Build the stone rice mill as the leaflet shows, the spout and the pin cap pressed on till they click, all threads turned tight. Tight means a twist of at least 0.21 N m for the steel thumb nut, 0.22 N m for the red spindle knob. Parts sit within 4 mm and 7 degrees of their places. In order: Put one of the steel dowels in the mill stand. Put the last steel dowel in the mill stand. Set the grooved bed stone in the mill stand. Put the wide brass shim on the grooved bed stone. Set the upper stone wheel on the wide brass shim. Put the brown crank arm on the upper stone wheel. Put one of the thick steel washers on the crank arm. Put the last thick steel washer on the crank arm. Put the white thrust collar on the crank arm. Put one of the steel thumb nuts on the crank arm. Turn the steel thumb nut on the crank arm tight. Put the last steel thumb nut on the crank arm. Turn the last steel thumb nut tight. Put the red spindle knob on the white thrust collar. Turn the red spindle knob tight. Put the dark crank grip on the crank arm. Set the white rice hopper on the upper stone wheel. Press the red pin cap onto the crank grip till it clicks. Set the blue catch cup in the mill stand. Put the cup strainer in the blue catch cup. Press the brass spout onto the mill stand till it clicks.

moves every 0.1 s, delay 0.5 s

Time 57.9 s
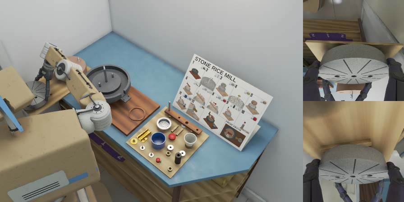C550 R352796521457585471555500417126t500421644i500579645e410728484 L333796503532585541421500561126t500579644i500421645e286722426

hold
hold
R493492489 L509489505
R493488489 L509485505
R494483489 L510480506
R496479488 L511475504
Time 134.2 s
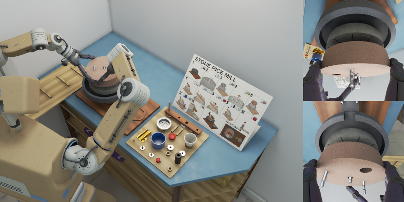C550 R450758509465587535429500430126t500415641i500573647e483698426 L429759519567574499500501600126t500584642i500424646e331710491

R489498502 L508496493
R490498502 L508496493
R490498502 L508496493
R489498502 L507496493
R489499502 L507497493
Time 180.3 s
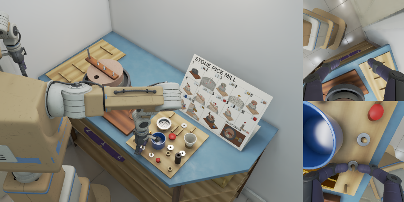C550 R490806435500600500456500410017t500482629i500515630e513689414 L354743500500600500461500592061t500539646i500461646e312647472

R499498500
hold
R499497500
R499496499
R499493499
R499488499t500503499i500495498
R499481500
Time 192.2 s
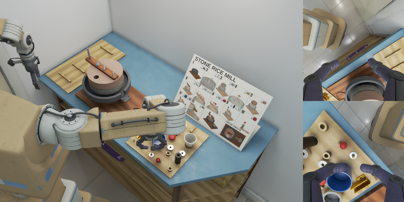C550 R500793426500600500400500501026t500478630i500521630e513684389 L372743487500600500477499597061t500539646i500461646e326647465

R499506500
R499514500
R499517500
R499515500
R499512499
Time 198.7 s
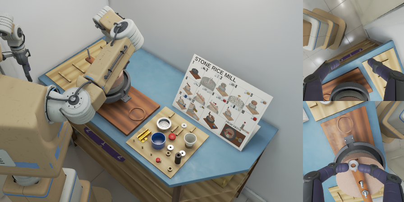C550 R457745507500600499412500453016t500483630i500516630e478657459 L356744501500600500462500593061t500539646i500461646e314647471

hold
hold
hold
hold
R498507498
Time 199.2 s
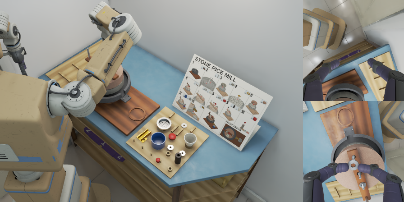C550 R455744509500600500413500451016t500483630i500516630e477657463 L354743500500600501461499592061t500539646i500461646e313647472

R497516498
R497517498
R498512499
R499506498
hold
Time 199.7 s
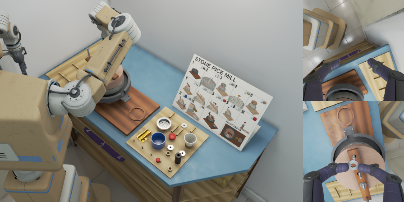C550 R454747509500600500413500451016t500483630i500516630e476658463 L354743501500600500461499592061t500539646i500461646e313647472

R499498498
hold
hold
R498500500
R498501501
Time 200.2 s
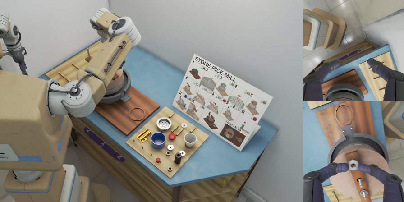C550 R454752509500600500413500452016t500483630i500516630e477662464 L354743501500600500461500592061t500539646i500461646e313647472

R498502501
R499503500
R499504498
R499504498
R499504498
R499504499
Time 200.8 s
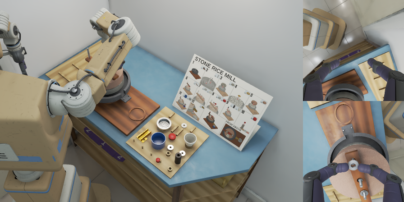C550 R454753510500600500413500452016t500483630i500516630e476662464 L354743501500600500461500592061t500539646i500461646e313647472

R499504498
R498504498
R498503498
R499503499
hold
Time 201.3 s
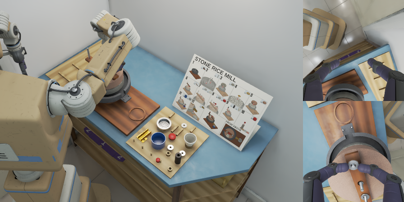C550 R454755510500600500413500452016t500483630i500516630e475664465 L354743501500600500461500592061t500539646i500461646e313647472

R499500498
R499498498
hold
hold
hold
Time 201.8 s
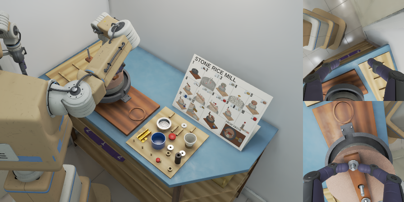C550 R454758510500600500413500452016t500483630i500516630e475665465 L354743501500600500461499592061t500539646i500461646e313647472

hold
hold
Rt500502499i500498499
Rt500500499i500499500
Rt500498500i500502500
Rt500496500i500504500
Ri500505500
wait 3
R499493499t500498500i500502500
R499482499i500502500
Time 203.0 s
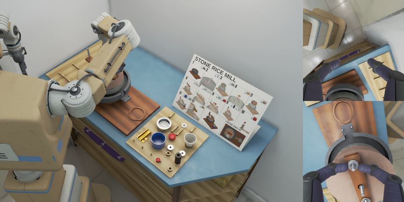C550 R454757510500600500413500452023t500479630i500519630e475665465 L354743501500600500461500592061t500539646i500461646e313647472

R506479493500506500500
R519484483500517500500
R531496475499524500500
R539506472499526500500
R541515473499526500500
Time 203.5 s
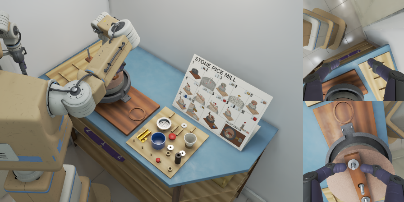C550 R454755510500600500413500451028t500477630i500522630e476664465 L354743501500600500461500592061t500539646i500461646e313647472

R542519474500526500500
R542520476500526499500
R542521477500526499500
R542521479500526499500e517512480
R543522480500527500500e515511481
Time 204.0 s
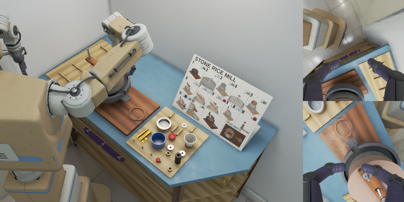C550 R470754499499600499401499489029t500477630i500523630e491665454 L354743501500600500461500592061t500539646i500461646e313647472

R544521481500527499500
R544521481500526499500
R544520481500525499500
R544519481501525499500
R543519480501525499500
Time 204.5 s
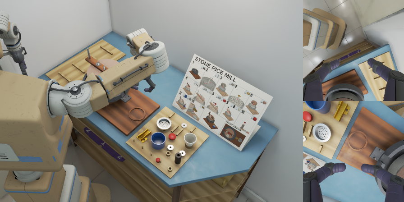C550 R495768487499600499409500541029t500477630i500523630e503672441 L354743501500600500461500592061t500539646i500461646e313647472

R544519479501524499500
R543519479501523500500
R542520479500522500500
R538520480500521499500
R531520482500519499500
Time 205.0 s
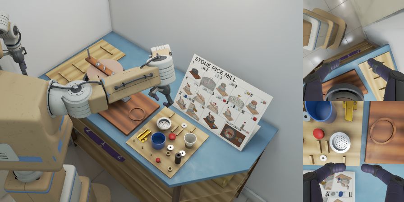C550 R517778479500600499433500575029t500477630i500523630e508679433 L354743501500600500461500592061t500539646i500461646e313647472

R520519486501515499500
R509517492501509499500
R502512497500505499500
hold
hold
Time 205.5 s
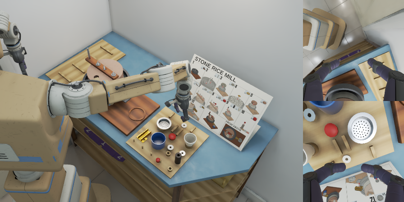C550 R539791468499600499470500595029t500477630i500523630e507689434 L354743501500600500461499592061t500539646i500461646e312647472

hold
hold
hold
hold
R497497498
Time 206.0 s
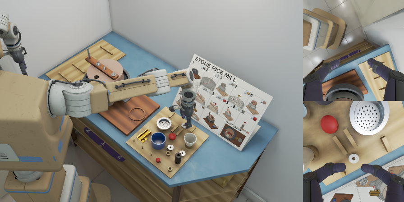C550 R541796467500600500476500597029t500477630i500523630e504695436 L354743501500600500461500592061t500539646i500461646e312647472

hold
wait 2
R498505498
R499513498e489516507
R498517499e486521508
R499515499e485523507
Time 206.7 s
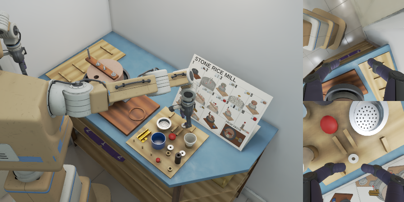C550 R541795467500600500476500597029t500477630i500523630e504694436 L354743501500600500461500592061t500539646i500461646e312647472

R499512498e485523506
R498508498e488519503
R497504498e492512502
Re496506501
hold
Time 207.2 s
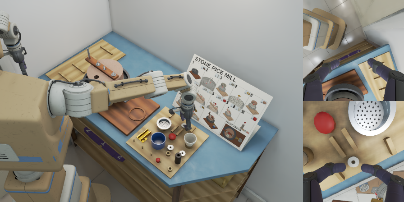C550 R541803467500600499476501597029t500477630i500523630e500702439 L354743501500600500461499592061t500539646i500461646e312647472

hold
hold
hold
R498497497
hold
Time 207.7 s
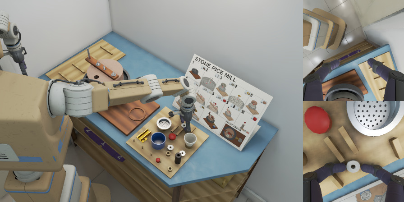C550 R541806467500600500476500597029t500477630i500523630e497707439 L354743501500600500461500592061t500539646i500461646e312647472

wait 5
R497498498
hold
hold
R497498497t500506501i500496501
hold
Ri500496500
R498499498t500500499i500498499
Rt500501498i500495497
R497498498
Rt500502499
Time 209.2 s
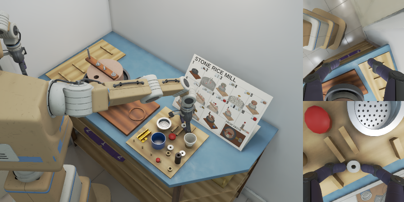C550 R541806467500600500476500597025t500480630i500521630e497706439 L354743501500600500461500592061t500539646i500461646e313647472

Ri500496499
hold
hold
hold
R498496498
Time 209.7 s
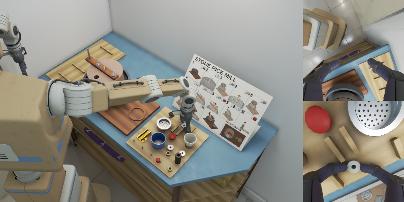C550 R541806467500600499476500597024t500480629i500520630e497707439 L354743501500600500461500592061t500539646i500461646e313647472

hold
R498496498
R497496498
R497495498
R497493498
R497490498
R493481501501497500500
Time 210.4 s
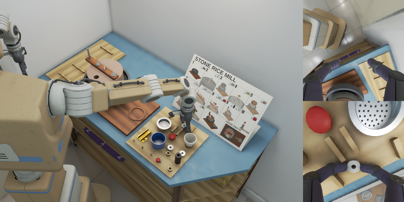C550 R541805467500600499476500597023t500480630i500520630e497706439 L354743501500600500461500592061t500539646i500461646e313647472

R486472505500492500500
R474467512500489500500
R464468518500488500500
R459470522499487500500t500503499i500496499
R458473524499486501500
